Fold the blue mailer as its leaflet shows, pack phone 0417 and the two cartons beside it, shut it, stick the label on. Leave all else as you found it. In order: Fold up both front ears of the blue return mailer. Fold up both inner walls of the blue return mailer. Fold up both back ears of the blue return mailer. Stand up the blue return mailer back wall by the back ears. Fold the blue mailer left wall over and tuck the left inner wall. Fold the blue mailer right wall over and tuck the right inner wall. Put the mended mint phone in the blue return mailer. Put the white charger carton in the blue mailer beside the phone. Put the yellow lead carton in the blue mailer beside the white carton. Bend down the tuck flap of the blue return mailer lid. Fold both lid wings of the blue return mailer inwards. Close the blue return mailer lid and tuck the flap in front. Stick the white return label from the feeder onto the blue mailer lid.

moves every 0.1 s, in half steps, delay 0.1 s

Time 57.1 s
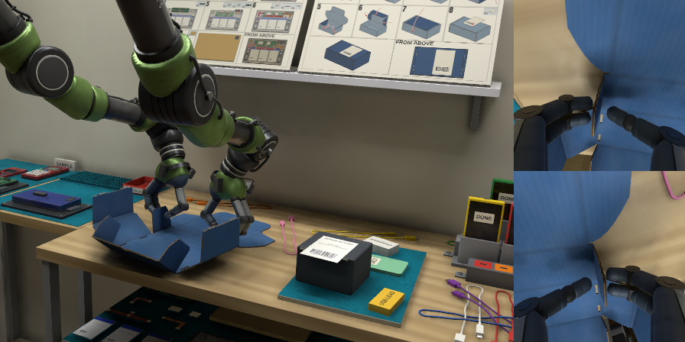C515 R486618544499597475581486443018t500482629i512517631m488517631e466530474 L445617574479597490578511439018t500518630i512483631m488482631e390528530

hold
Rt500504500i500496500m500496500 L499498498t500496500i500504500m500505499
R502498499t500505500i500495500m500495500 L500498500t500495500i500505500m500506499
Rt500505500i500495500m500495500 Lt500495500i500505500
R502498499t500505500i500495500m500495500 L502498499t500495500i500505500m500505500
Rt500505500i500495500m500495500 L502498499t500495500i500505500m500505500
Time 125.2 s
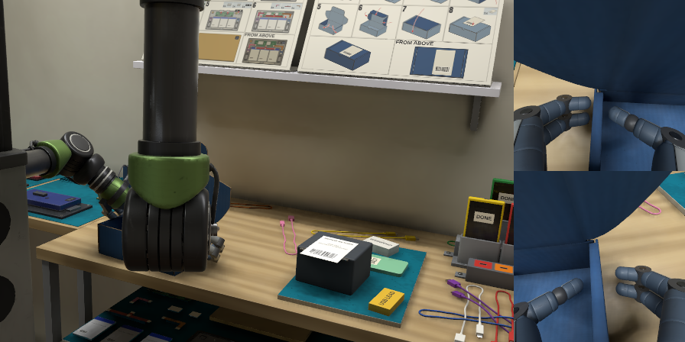C515 R474621532538570560585499447040t500471629i512528631m488528630e473563406 L432618560527581552585506448022t500520630i512481630m488481631e371560460

R496406464479498515500 L496464495501490504500
R510414443473500517500 L493448495501488504500
R538432423471500518500 L492436496501490504500
R564452411470500517500 L483434501497494503500
R585466408470500517500 L468436505490500500500
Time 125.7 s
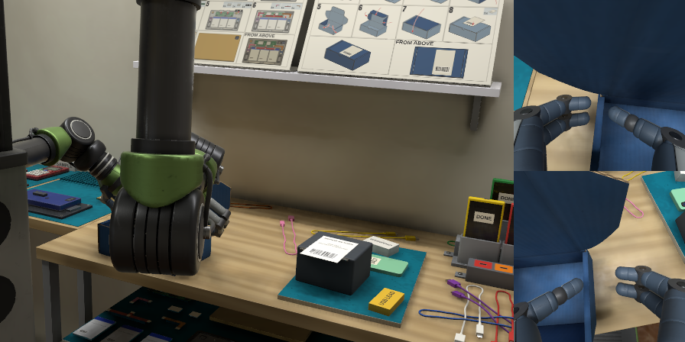C515 R477604522528583548586500449040t500471629i512528631m488528630e471562401 L431609559522581554588508453022t500520630i512481630m488481631e369560459

R595474417471500516500 L452438514482506497500
R605480435471500516500 L437442518475510495500
R613484462473500514500 L430444521471512493500
R625490488473500514500 L425444522470512491500
R633494510473498514500 L436454519474512493500
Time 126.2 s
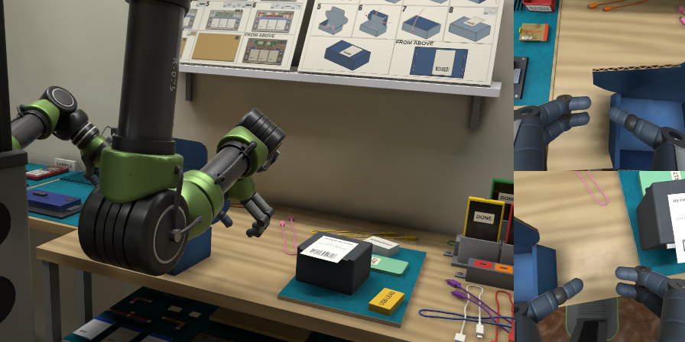C515 R495599508518593532586501449040t500471629i512528631m488528630e463562405 L422598562526587543586500449022t500520630i512481630m488481631e377561463

R640496525471498516500 L458472511
R640498532473498514500
R640498535475498513500
R638502537476498512500
R635508539479498509500
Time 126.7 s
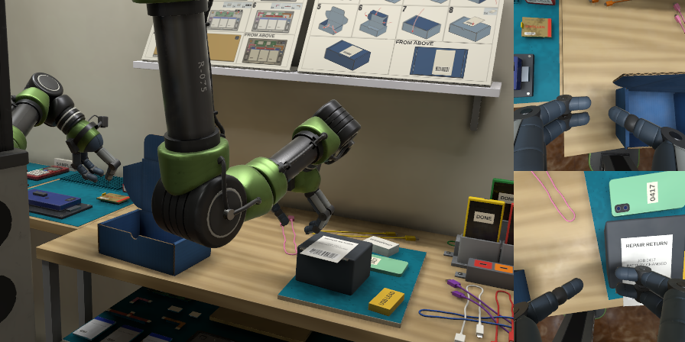C515 R526599513506599512587501451040t500471629i512528631m488528630e480563432 L414592564530590531583491445022t500520630i512481630m488481631e381563473

R632516544485498507500
R629524547
R626530550496498501500
R623536549
R601530541
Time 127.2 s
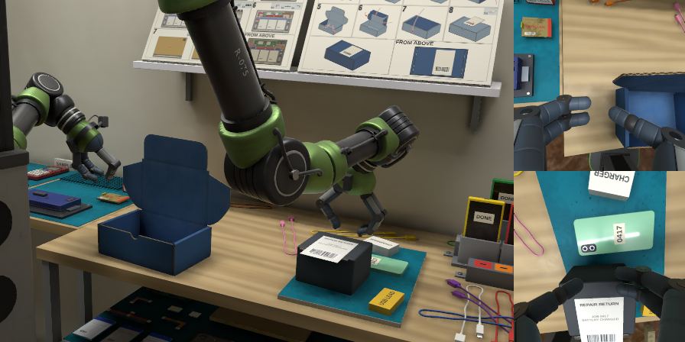C515 R554604523501600503588501452040t500471629i512528631m488528630e503554452 L414592564530590531583491445022t500520630i512481630m488481631e381563472

R563520523
hold
hold
hold
hold
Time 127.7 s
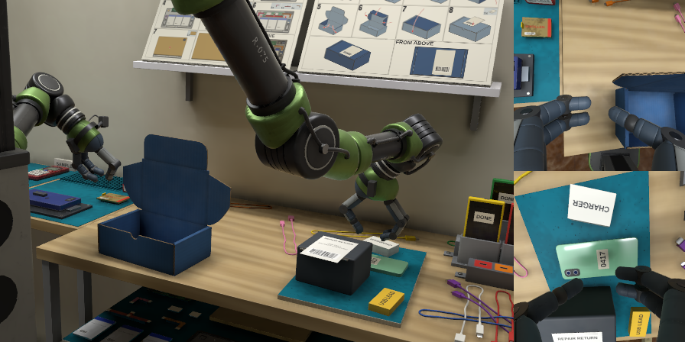C515 R564607527501600503588500452040t500471629i512528631m488528630e514545460 L414592564530590531583491445022t500520630i512481630m488481631e381563472

hold
hold
Rt500496502i500503502m500503502
Rt500479510i500520510m500520510
Rt500454510i500548510m500548510
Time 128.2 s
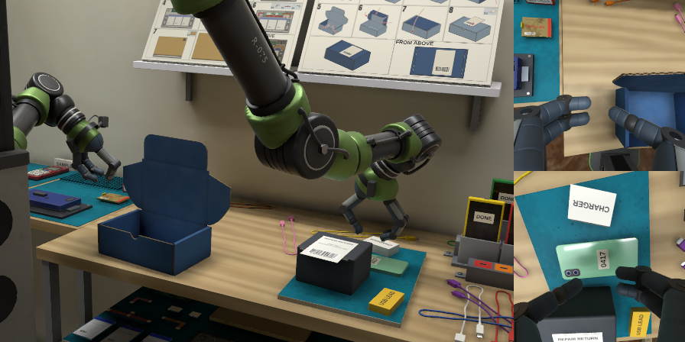C515 R564608527502600503588500452043t500469630i512529632m488529632e514545460 L414592564530590531583491445022t500520630i512481630m488481631e381563472

Rt500439499i500565498m500565498
Rt500448490i500555488m500555488
hold
Rt500485491
Ri500504497m500504497
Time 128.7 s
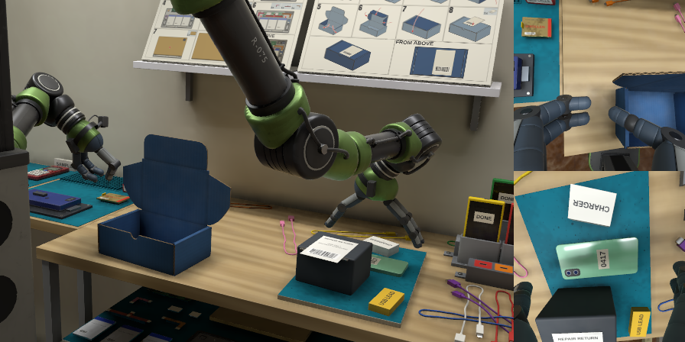C515 R564607527502600503588500452126t500401630i512600630m488600630e514545460 L414592564530590531583491445022t500520630i512481630m488481631e381563472

hold
R497508500t500505503i500494503m500494503
R498528501i500494504
R500546503500498500500i500494503m500494503
R501556504t500506504i500495503m500496502
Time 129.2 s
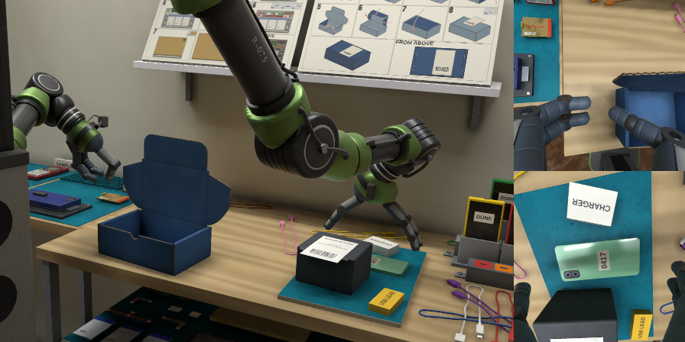C515 R564610527502600503588500452126t500403631i512596632m488594633e514545460 L414592564530590531583491445022t500520630i512481630m488481631e381563472

R503554503t500503502i500497502m500497502
R501548502t500511507i500492505m500491505
R500538500t500503502i500497502m500497502
R499530498t500499500i500499500m500501499
R496522498t500496498
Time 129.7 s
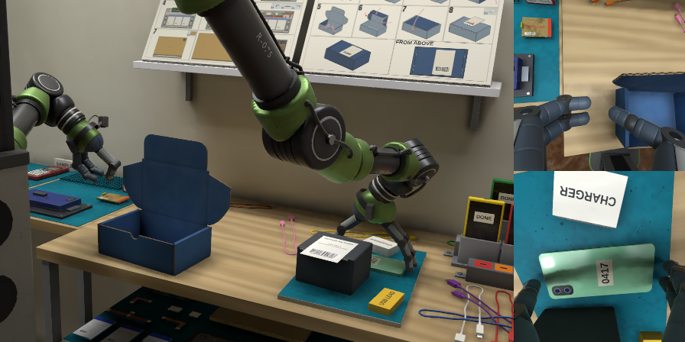C515 R565621528502600503588500453126t500411636i512589637m488588637e517542462 L414592564530590531583491445022t500520630i512481630m488481631e381563472

R499512498
Ri500501499
R499500498m500501500
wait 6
Rt500508505i500496503m500494504
hold
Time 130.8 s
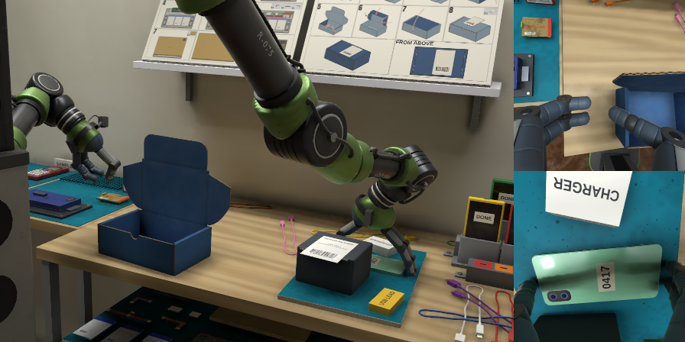C515 R565623528502600503588500453126t500407634i512591635m488592635e518541463 L414592564530590531583491445022t500520630i512481630m488481631e381563472

Rt500507505i500496503
R499498498t500506504i500497503m500494504
Rt500506504i500497503
R499500498t500507505i500496503m500495504
Rt500502501i500494504m500494504
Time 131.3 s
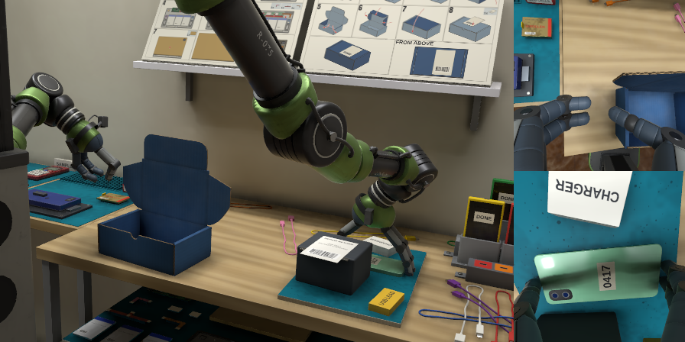C515 R565623528502600503588500453126t500412638i512588638m488588638e518541463 L413592564530590531583491445022t500520630i512481630m488481631e381563472

Rt500502501i500493504m500493504
Ri500498501m500492505
Rm500492505
hold
Rm500493503
Rt500508504i500495503m500491504
Rt500514507i500490505m500487506
Rt500518508i500487506m500483507
hold
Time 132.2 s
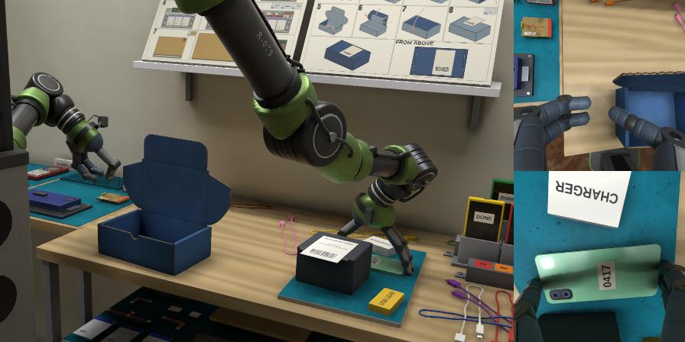C515 R565622528502600503588500453126t500414639i512585640m488586640e518541463 L414592564530590531583491445022t500520630i512481630m488481631e381563472

hold
hold
Rt500515506i500487505
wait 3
R496502498
R496500498
hold
R497498497
hold
R497496497
R496482498
R496460498
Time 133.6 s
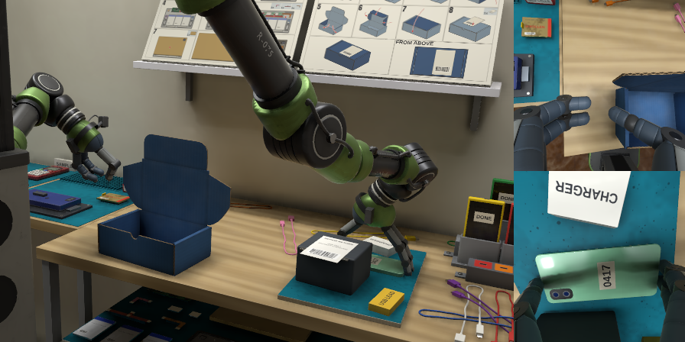C515 R565622528502600503588500453126t500415639i512584640m488585641e517542463 L414592564530590531583491445022t500520630i512481630m488481631e381563472

R496434498
R496412498
R486406493
R470412486
R444432473
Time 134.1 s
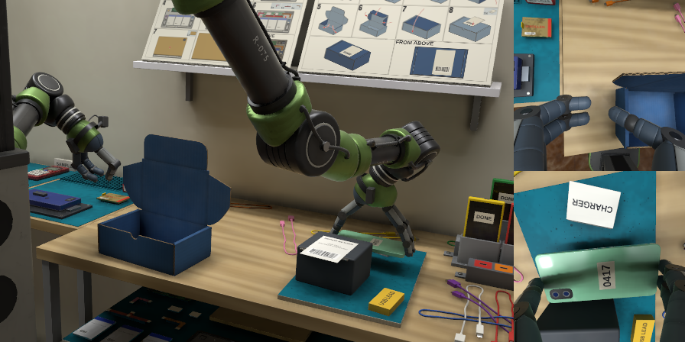C515 R564609528502600504588500453126t500415639i512584640m488584641e514545460 L414592564530590531583491445022t500520630i512481630m488481631e381563472

R414452462
R393470451
R378482445500502500500
R372488442
R369492441
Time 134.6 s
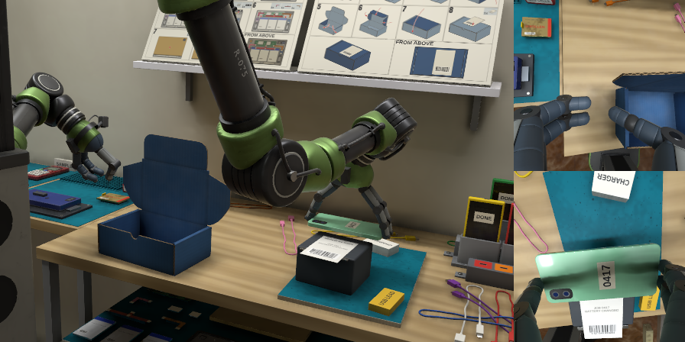C515 R547599520502600503588500452126t500415639i512584640m488584641e500555450 L414592564530590531583491445022t500520630i512481630m488481631e381563472

R369494441
R371496443501502502500
R371498443
R372498445
R374500453500502500500
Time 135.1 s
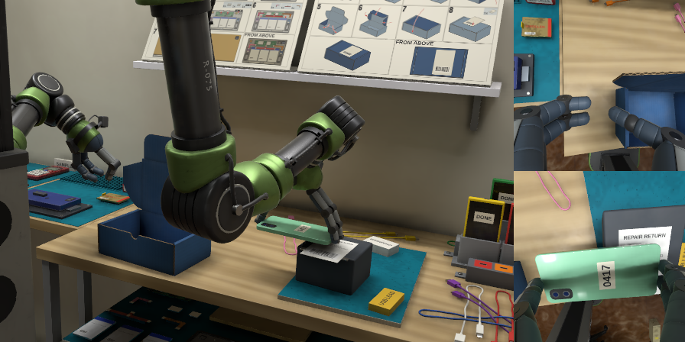C515 R520598509502600504587500451126t500415639i512584640m488584641e480563433 L414592564530590531583491445022t500520630i512481630m488481631e381563472

R377500469
R383502490500502500500
R389504513
R394506532
R397508548
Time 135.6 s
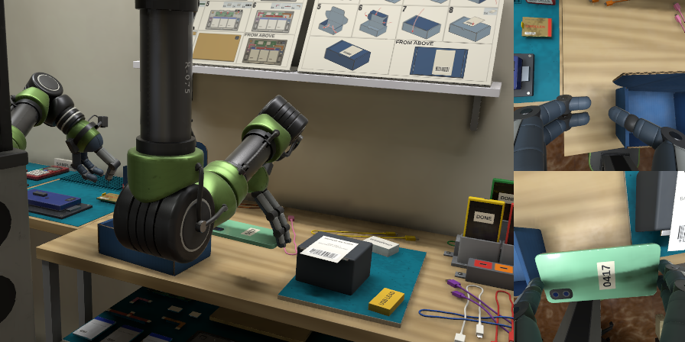C515 R494599504503600504587499450126t500415639i512584640m488584641e469564418 L413592564530590531583491445022t500520630i512481630m488481631e381563473

R398508555
R399508560
R399508560
R399508560501502502500
R399506560
